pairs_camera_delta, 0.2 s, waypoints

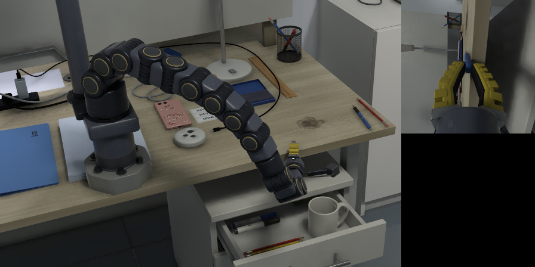R 237 51 1630, 13 -45 89, 6 90 44, 7. Camera 1170, -7 -85 -52

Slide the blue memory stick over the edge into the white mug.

position x=+2 y=+6 z=-14 rotation rx=-0.1 ry=+0.1 rz=+0.1 grip=+1
